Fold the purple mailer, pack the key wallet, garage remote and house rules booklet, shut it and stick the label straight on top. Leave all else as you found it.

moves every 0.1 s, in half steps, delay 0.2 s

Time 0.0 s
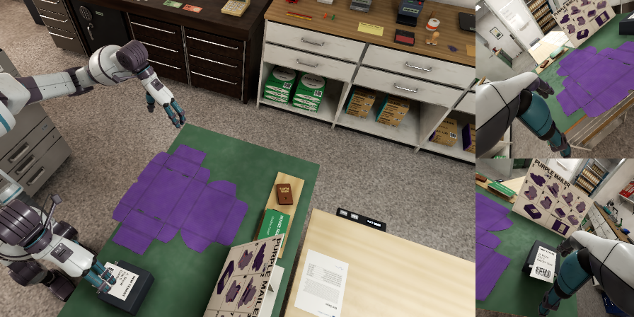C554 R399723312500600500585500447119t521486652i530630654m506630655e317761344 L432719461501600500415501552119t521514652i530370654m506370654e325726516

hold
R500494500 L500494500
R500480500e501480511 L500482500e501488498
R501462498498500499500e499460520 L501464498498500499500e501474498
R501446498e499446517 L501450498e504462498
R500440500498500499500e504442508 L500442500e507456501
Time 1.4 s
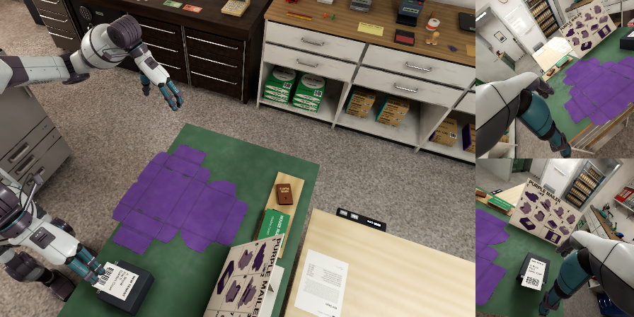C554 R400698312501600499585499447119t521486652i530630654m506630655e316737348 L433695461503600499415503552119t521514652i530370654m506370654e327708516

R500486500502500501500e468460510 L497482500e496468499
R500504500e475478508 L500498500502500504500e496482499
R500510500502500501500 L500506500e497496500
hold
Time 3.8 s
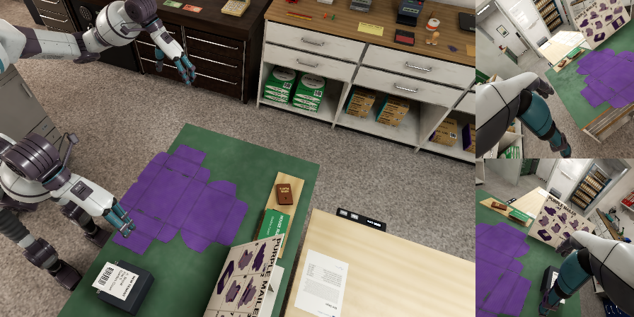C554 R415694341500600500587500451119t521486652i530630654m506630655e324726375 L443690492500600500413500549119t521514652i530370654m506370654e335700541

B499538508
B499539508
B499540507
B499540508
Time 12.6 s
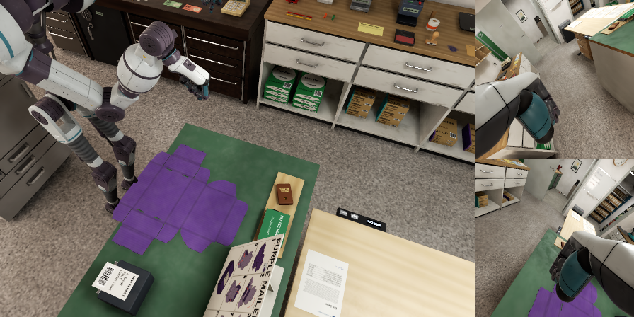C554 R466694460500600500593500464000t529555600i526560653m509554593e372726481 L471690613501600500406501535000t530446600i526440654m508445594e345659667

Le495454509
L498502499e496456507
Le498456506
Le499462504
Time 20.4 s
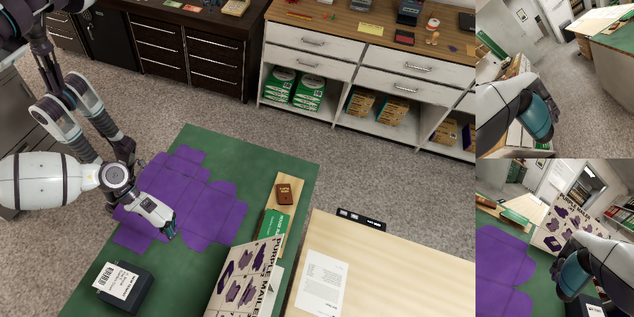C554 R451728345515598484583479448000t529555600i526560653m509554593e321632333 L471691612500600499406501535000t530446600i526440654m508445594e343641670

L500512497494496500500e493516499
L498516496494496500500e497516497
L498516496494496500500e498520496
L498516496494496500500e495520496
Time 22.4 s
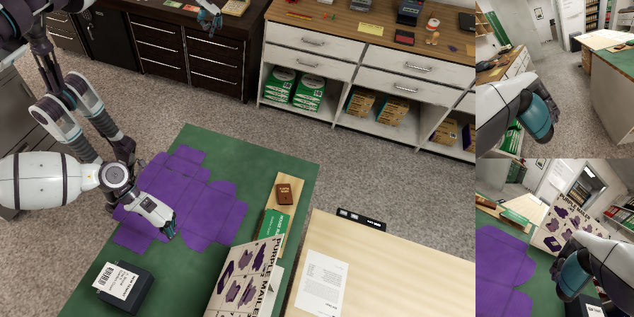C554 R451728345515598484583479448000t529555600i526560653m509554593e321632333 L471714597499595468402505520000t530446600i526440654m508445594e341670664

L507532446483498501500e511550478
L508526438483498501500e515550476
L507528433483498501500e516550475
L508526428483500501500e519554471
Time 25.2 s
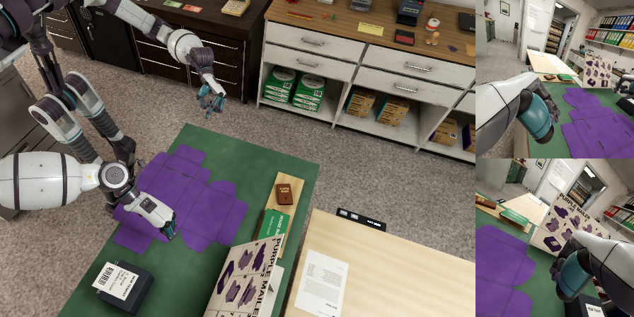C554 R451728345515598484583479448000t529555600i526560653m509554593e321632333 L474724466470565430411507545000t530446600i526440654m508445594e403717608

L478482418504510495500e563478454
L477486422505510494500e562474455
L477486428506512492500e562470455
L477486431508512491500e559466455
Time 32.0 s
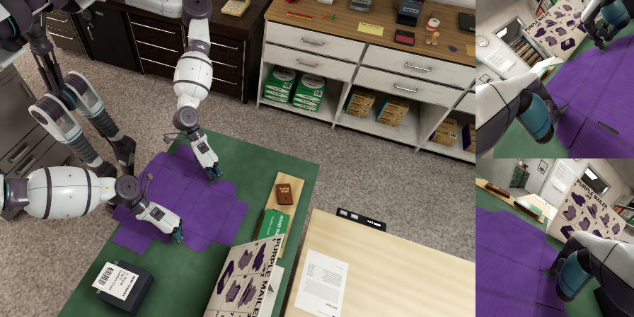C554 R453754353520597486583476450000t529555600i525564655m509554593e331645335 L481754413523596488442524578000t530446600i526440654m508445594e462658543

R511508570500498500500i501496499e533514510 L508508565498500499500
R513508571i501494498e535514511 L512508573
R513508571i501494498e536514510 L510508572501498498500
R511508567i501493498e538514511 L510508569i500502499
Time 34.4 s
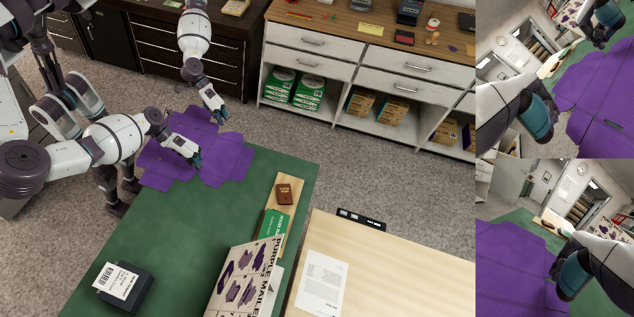C554 R463747421524596486583473452000t529555600i527554651m509554593e369657352 L488746481532594490439528574000t530446600i526440654m508445594e450647608

hold
hold
R497502500
R496504499i500499500 L498504499
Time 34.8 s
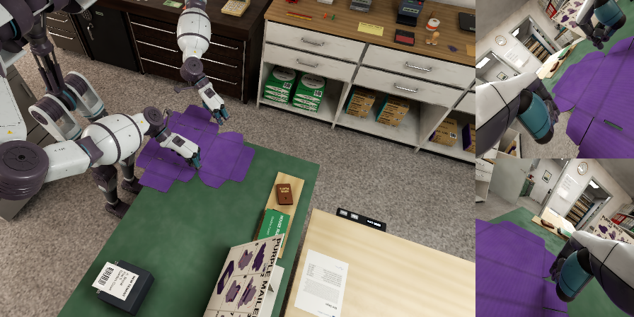C554 R463747421523596486583473451000t529555600i526560654m509554593e369657352 L488747481532594491439527575000t530446600i526441653m508445594e450647608

L500506500
R500504500i500499500
Ri500499500
hold
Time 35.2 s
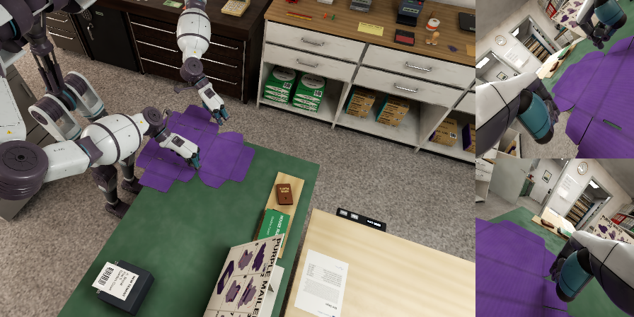C554 R463747421523596486583473451000t529554600i526560654m509554593e369657352 L487747481532594491439527575000t530446600i526441653m508445594e450648607

R491502516501500496500 L507504501505496507500
R478504544503502490500 L524512499514490517500
R470506566504502485500e513538522 L540518500521484525500e537452437
R466508574506504484500e516544527 L547520500521482528500e538444427
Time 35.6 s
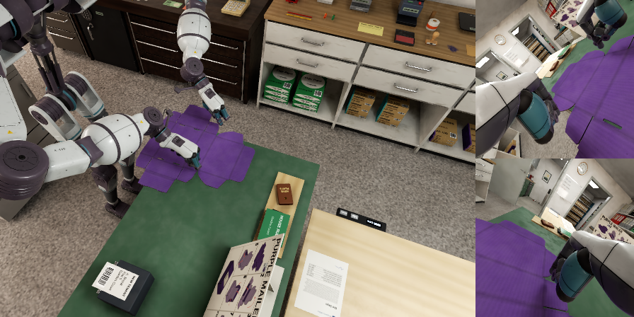C554 R462747422524596487583472451000t529554600i526560654m509554593e369658352 L488747482530595492438526574000t530446600i526441653m508445593e451647607

R466508574506504481500e517548530 L546518502521482531500e535446428
R464510574506502481500e517552533 L544520503521482531500e531454427
R464508574504502480500e517554535 L546520505518482531500e524472434
R464504574504502480500e516554537 L551518504515482531500e517496446
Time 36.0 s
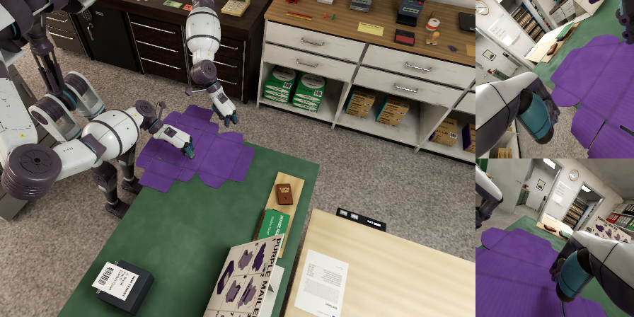C554 R456748436535593490578465448000t529554600i526559654m509554593e372666357 L496751482511599508427503568000t530446600i526441653m508445593e458637594

R462506573504500480500e515554539 L552522507514482533500e514506449
R462506570504498480500e512552539 L552526510510482535500
R460504563504498480500e509548536 L553524506507482535500
R461502556506496481500e505542531 L551524501506482534500
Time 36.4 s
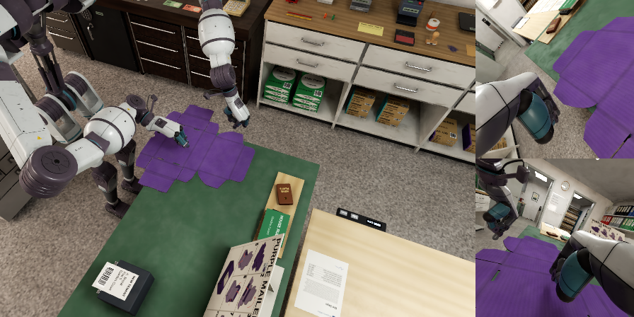C554 R449748451548588493572456446000t529554600i526559654m509554593e375677365 L505756484487597519421478557000t530446600i526441653m508445593e462635581

R469504539504498485500e500532521 L534522500504486527500
R484504518502498491500e499518510 L516510500
L506498500500498503500
hold
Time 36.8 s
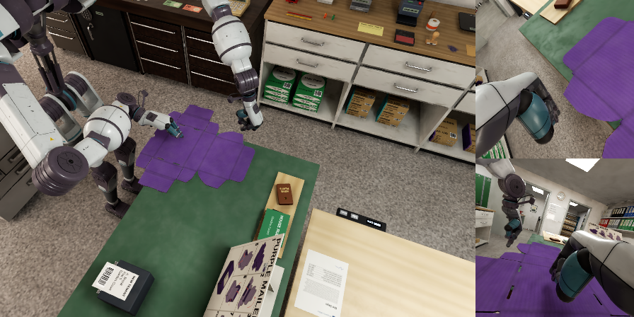C554 R442749463558581497567450445000t529554600i526559654m509554593e376686371 L513761485462590520423457547000t530446600i526441653m508445593e464641571

hold
L500500500
hold
R500504500 L498502499
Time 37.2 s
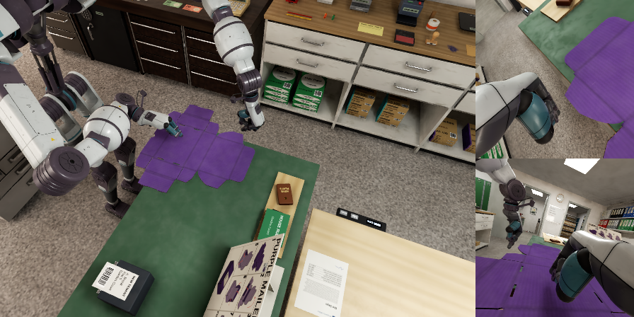C554 R441748463560580497566448446000t529554600i526559654m509554593e376686371 L514760485460590519423456546000t530446600i526441653m508445593e464641570

R498512499503500497500 L497502485501496508500
R497522497504500495500 L492504469500490518500
R497528497504502493500 L490506460501488524500
R498528496504500493500e476528503 L490506460502488525500
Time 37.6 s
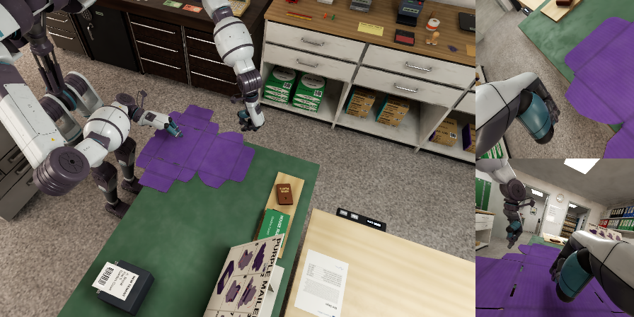C554 R442749463561580497566448445000t529554600i526559654m509554593e375687371 L514760484459589519423455545000t530446600i526441653m508445593e464642569

R497528497504500493500e470532501 L491504458502488525500
R497528497504500493500e470530501 L490498463502486523500
R496520499e480522502 L492464475503486524500
R500518500501500498500i500498500e490512502 L495424488502488525500
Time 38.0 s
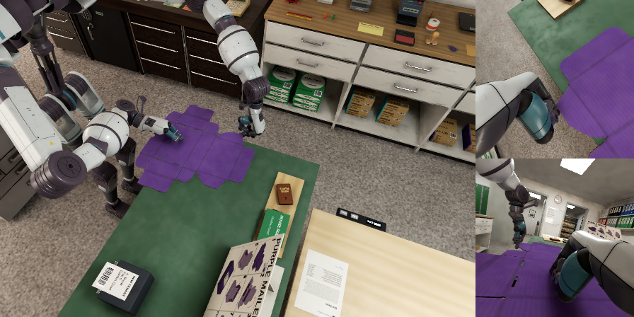C554 R441755463564576499563446444000t529554600i526560654m509554593e371692372 L511761475442580515429441538000t530446600i526441653m508445593e464648559

L490404499503490524500i500498501
Ri501496499 L481404507505492525500e504456517
R504518498502500501500i501493498 L466410516506492524500e504454529
Ri501491497 L453418521506492521500i499500500e502456544
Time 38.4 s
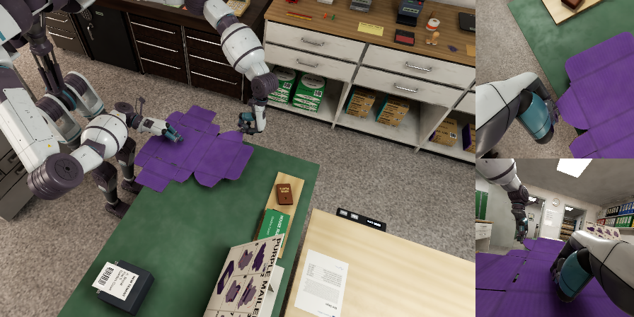C554 R441755463567574500560445443000t529555600i525564655m509554593e368695372 L508748472428569510437429531000t530446600i526440654m508445593e464646556

Ri501493498 L441424526504494517500i500501500e498456558
R504516498500500503500i501492497 L431436528504498514500e495458564
R504516498500500500500 L422448533504500511500e491462569
R504516498i501491497 L416460534504500508500e489468569
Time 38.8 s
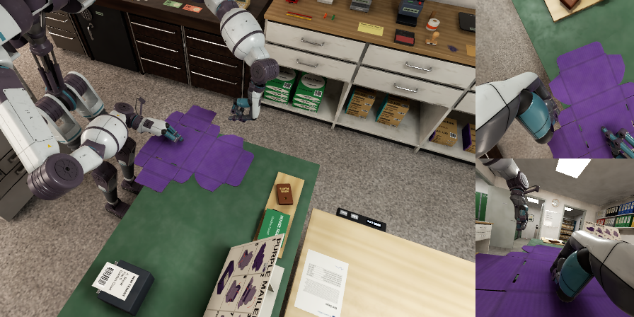C554 R441755463568573500560444442000t529555600i525564655m509554593e368695372 L498731476419558508446420526000t530446600i526439654m508445593e465637565

Ri502488496 L420472532e487472565
Ri502488496 L426488526502502501500e489482553
L430512509e494498529
R503516500502502501500 L437530488502502501500e499508504
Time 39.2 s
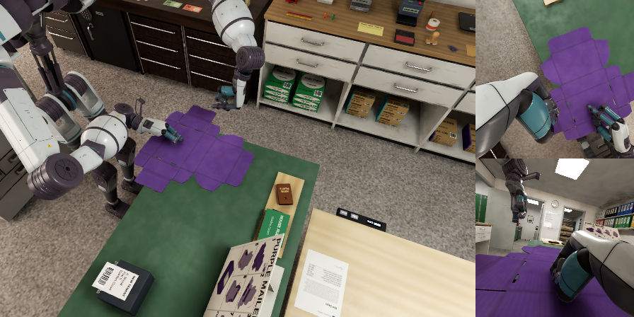C554 R441755463569572500559443442000t529555600i525563655m509554593e368695372 L482722481416554509449417524000t530446600i526440654m508445593e462630579

Ri502488496 L441546474502504501500e504518483
R502516501502502501500 L445556466e508524472
R502516501500502500500i502488496e492514506 L459562468500502500500e506528468
R502518501500504497500i502488495e481524510 L475568476
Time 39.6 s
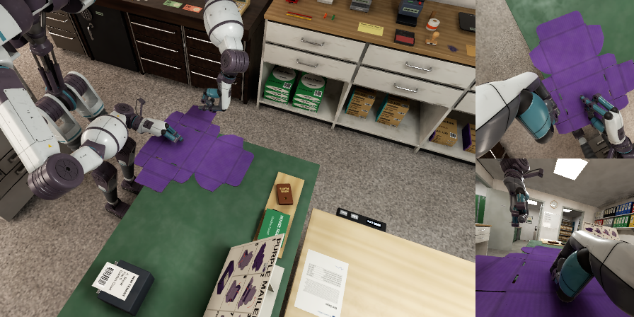C554 R441755463570571500558443442000t529555600i526562654m509554593e368696372 L468726482416553511450417524000t530446600i526440654m508445593e462631581

R500518503501506493500i502487495e477534515 L493566486501502498500
R499520504502508491500e478540520 L502558494
R502518504501506496500e486530517 L505536497
R503516503500502500500i502486494e495512509
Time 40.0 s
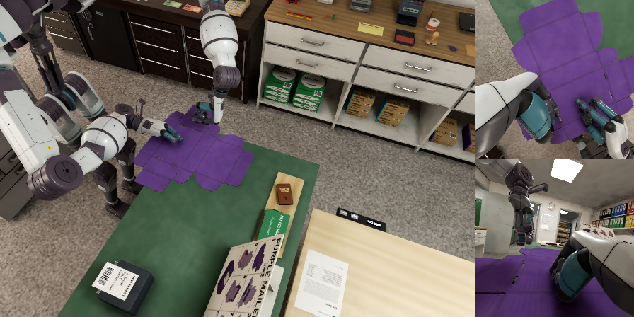C554 R441755462573568497553441440000t529555600i526562654m509554593e365700374 L460741476416553513451417524000t530446600i526440654m508445593e463637574

Ri502485494
Ri502485494
Ri501487495
Ri502485494
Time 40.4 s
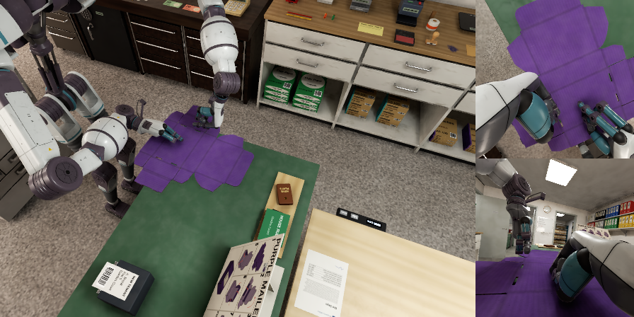C554 R441755462576565495549439438000t529555600i526562654m509554593e363703375 L461745476417554513450417524000t530446600i526440654m508445593e463640573

Ri502484494
Ri503483493
hold
Ri502483493
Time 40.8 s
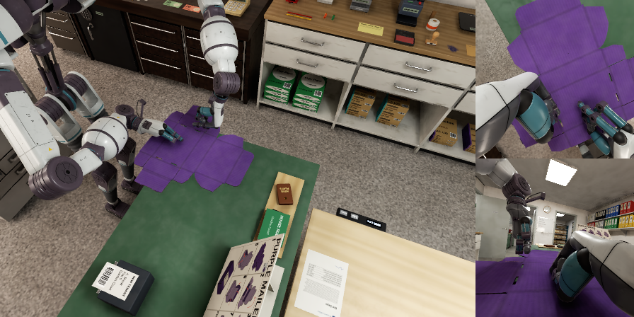C554 R441755463576565496549439438000t529555600i526562654m509554593e363703376 L461745476417554513450417524000t530446600i526440654m508445593e463640573

Ri501483493
hold
hold
hold
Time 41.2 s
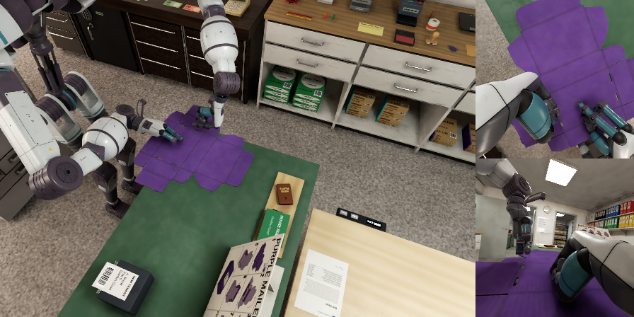C554 R441755463576565496549439438000t529555600i526561654m509554593e363703376 L461745476417554513450417524000t530446600i526440654m508445593e463640573

hold
L502502501
hold
hold
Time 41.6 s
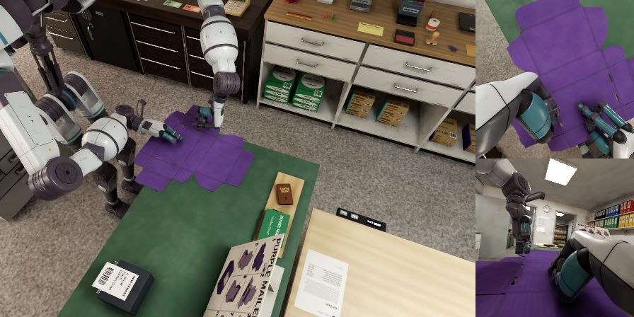C554 R441755462575566496549439438000t529554600i530559654m509554593e363703375 L461745475417554513450417524000t530446600i526440654m508445593e463640573

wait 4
Ri499486494
hold
hold
Ri495488494
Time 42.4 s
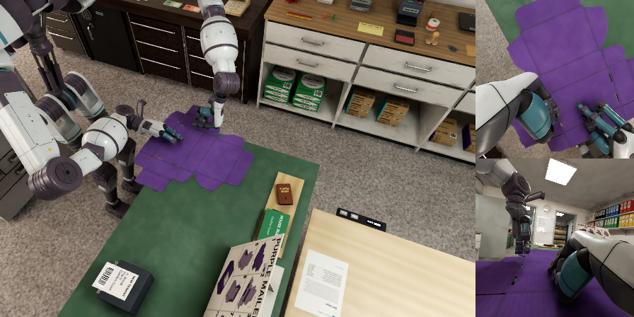C554 R441756462575566496549439437000t529554600i531559654m509554593e363703375 L461745476417554513450417524000t530446600i526440654m508445593e463640573

Ri494489495
Rt501502499
Ri493490495
hold
Rt500501500
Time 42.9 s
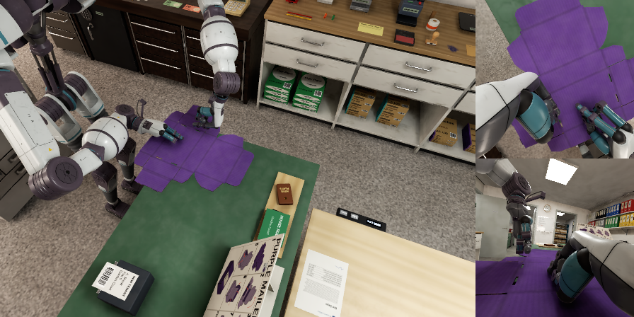C554 R441755463575566496550440437000t529554600i530558653m509554593e363703376 L461745476417554513450417524000t530446600i526440654m508445593e463640573

hold
hold
L503494500
R498518493499498510500 L503464503
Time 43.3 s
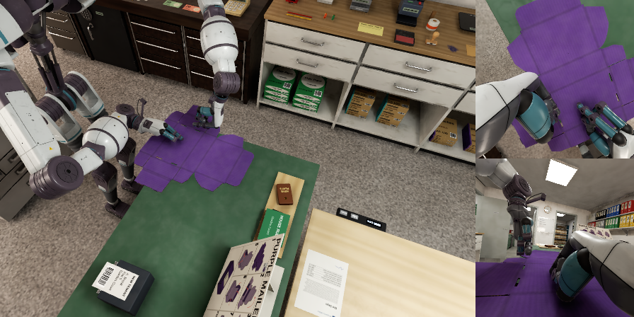C554 R441755463576565496549439438000t530555600i526559653m509554593e364703376 L461745476417554513450417524000t530446600i526440654m508445593e463640573

R499518492500496516500 L509432508
R499518492500494516500i502487494 L524420515
R497518495500496513500i502487495 L539432522502502501500e499464520
R497520495497498510500 L562442523e499470510
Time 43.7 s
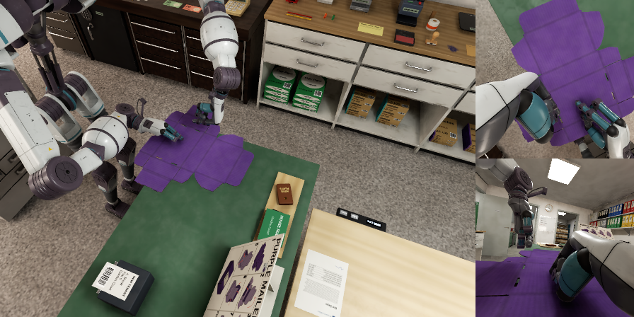C554 R441755463574568497552441439000t530555600i526558653m509554593e364702374 L461738477417554513450417524000t530446600i526440654m508445593e463636576

R498520496498498509500 L578450519e501480498
Ri502488495 L584466509500500503500e503492481
L582486496502500504500e510504461
L582506480e512516442
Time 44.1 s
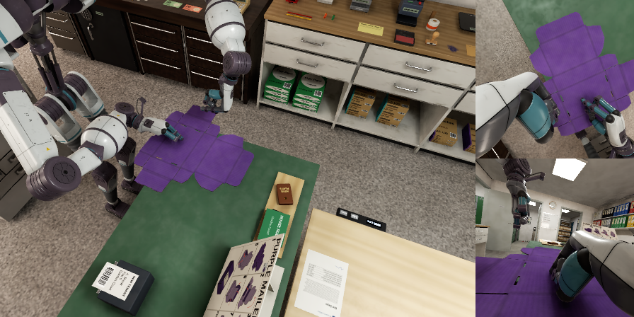C554 R441755463571571498556442441000t530555600i526559653m509554593e364700373 L470726481417554513450417524000t530446600i526440654m508445593e463630579

Ri501488495 L577518474e512524434
Ri501488495 L551514480
R498520493 L521506491
hold
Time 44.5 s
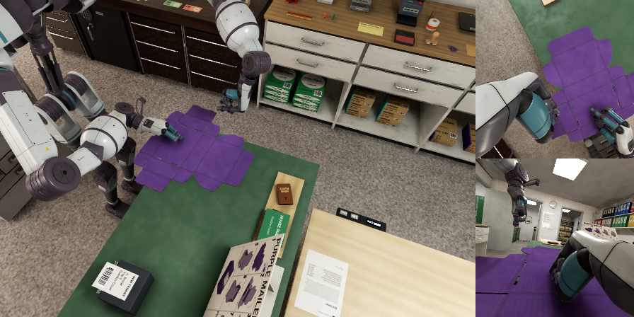C554 R441755463570571499557443441000t530554600i526559653m509554593e364700373 L489724479416552514452416524000t530446600i526440654m508445593e464633569

Ri501490496
L501502498
hold
L502502494
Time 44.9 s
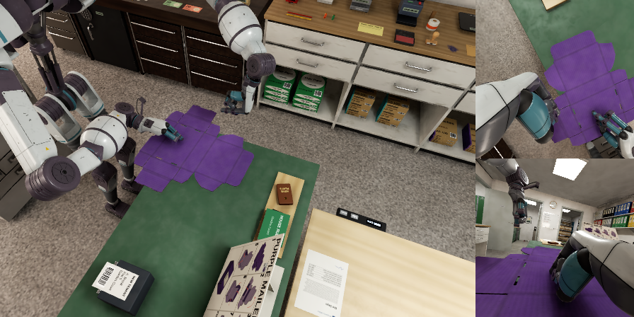C554 R441755463570571499557443441000t530554600i526559653m509554593e364700373 L491725479416552514452416524000t530446600i526440654m508445593e465633566

L504502493
hold
Ri500490496
hold
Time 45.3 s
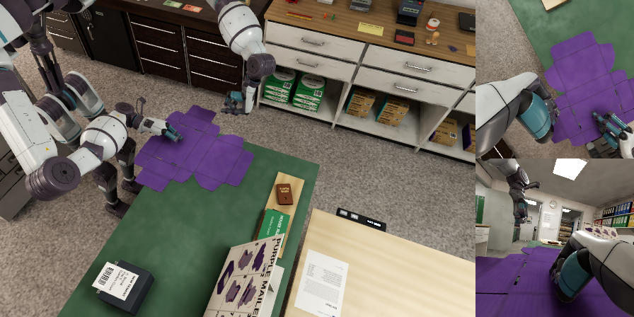C554 R441755463570571499557443441000t530554600i526559653m509554593e364700373 L492725478416552514451416524000t530446600i526440654m508445593e465634566

hold
R498490496496502507500i500491496e508492496 L501508498496504489500
R501464493495504509500e514484493 L501512498494506476500
R507450485495506509500e513476488 L498514499490508468500
R511458475495506509500i499499500e504470483 L497512500489506467500
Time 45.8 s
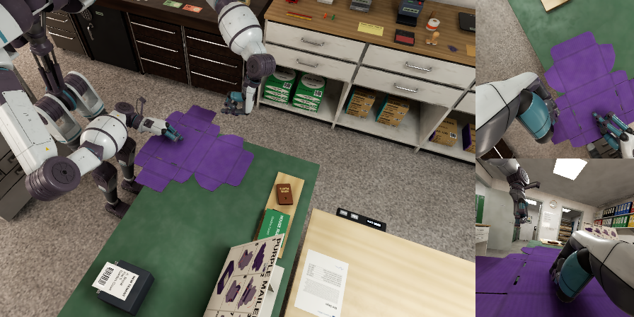C554 R441754463569572498558443441000t530554600i526557653m509554593e364699372 L492726478417555514450417525000t530446600i526440654m508445593e465633567

R512476461496506507500i500501501e495470475 L495520503489506467500
R517490449496504507500i500502501e489470470 L496522502492506467500
R522500437496504507500i500502501e483468465 L497524500492506467500
R523504430496504507500i500501500e477466462 L497522500490504465500
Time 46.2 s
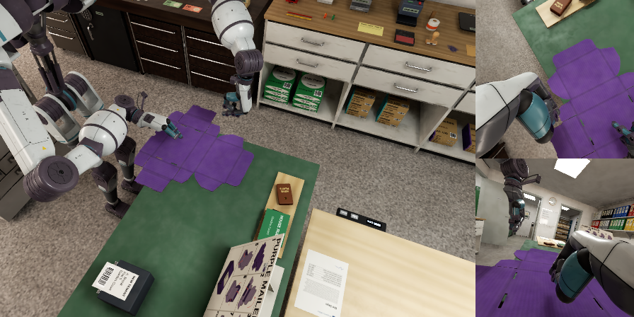C554 R443746458565576493559445441000t530553600i526557653m509554593e365694369 L493729478433573514434433533000t530446600i526440654m508445593e463629575

R521506426498502506500i500501500e474464460 L497520500490504465500
R522508424498502506500e473464461 L493524502492504467500
R522508422498502506500e470464461 L495526503492504467500
R526502417498502506500e470460464 L497522500490502465500
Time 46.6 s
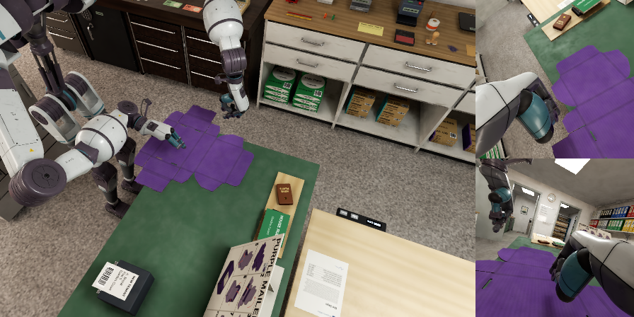C554 R448746443561579490560446441000t530554600i526559653m509554593e361686361 L493733477454588511421453539000t530446600i526440654m508445593e462625581

R523504417498502506500e470460464 L496526502490502465500
R523504417498502506500e472462468 L493532502492502467500
R523500423496502505500e472464471 L494532500492502467500
R524500426496502505500e474468475 L493534499490500465500
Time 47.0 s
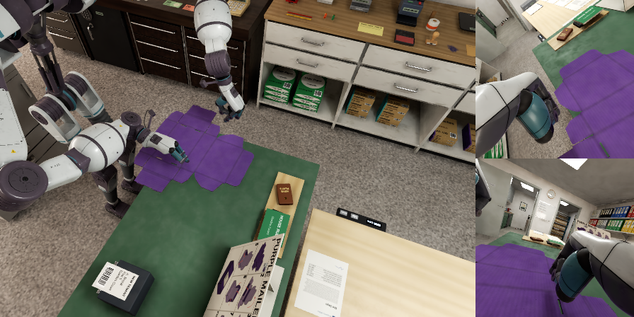C554 R452747426558581487561447441000t530554600i526559653m509554593e355679353 L493738478477597506413476543000t530446600i526440654m508445593e461625586

R520508436e480476480 L490540499490498465500
R516512448499500504500 L490542499492498467500
R510510469 L494528498495500478500
hold
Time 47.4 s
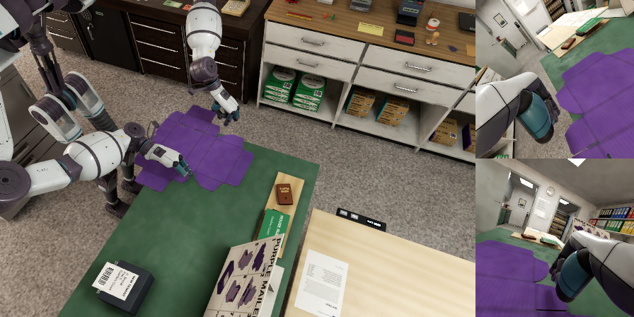C554 R457747411555582485562448442000t530554600i526559653m509554593e350672348 L493745477501600500410501544000t530446600i526440654m508445593e459634590

hold
hold
hold
hold
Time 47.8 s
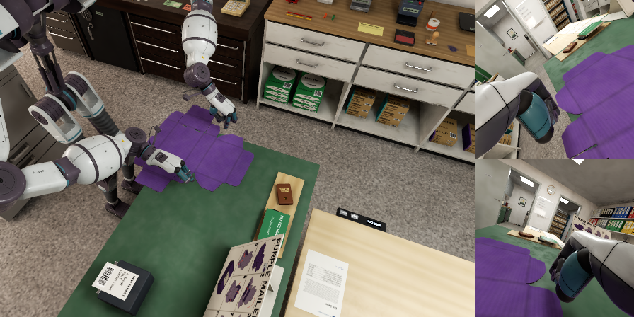C554 R459748407554583485563448442000t530554600i526559653m509554593e349671347 L493748477511599498411510544000t530446600i526440654m508445593e458640591

L499502502
L497500503
L497500503
hold
hold
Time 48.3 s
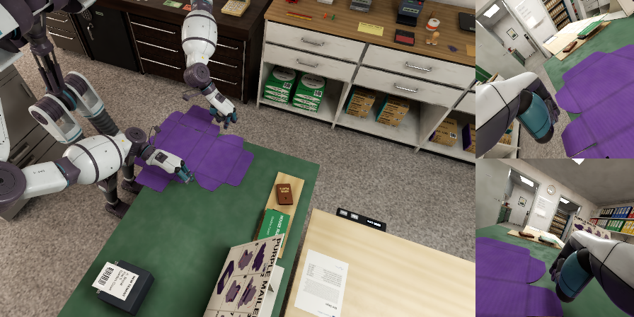C554 R459749407554583485563448442000t530554600i526559653m509554593e349671347 L493748477510599498411510544000t530446600i526440654m508445593e458640591

hold
R500514503 L496514499500500494500
R499526507497500500500 L493528496496498489500e498530493
R499534510 L490538497496498486500e499540492
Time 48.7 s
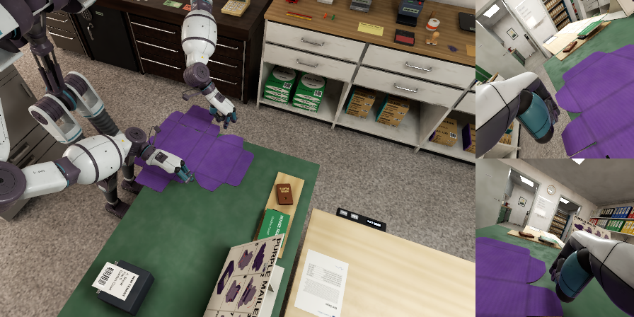C554 R459749407554583485563448442000t530554600i526559653m509554593e349671347 L493748477511599498411511544000t530446600i526440654m508445593e458640591

R501528511 L491532495497498485500e498538490
R502520520499500502500 L481522489500498487500e500534484
R503506531 L477506478499498489500e502522476
R500504537499500502500 L472502474501498490500
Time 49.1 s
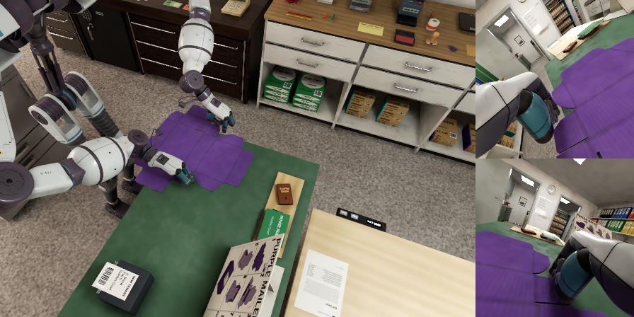C554 R459755409554583484563448442000t530554600i526559653m509554593e351675349 L491755476520598497412520543000t530446600i526440654m508445593e458647590

R503502537i499502501 L471504475502498491500i500501500
R507504538497500500500e533516520 L475502489502498494500
R514502533e537514524 L482502506502500494500i501504499
R518502534497500500500i500499500e536514525 L490502521505498494500i501507498
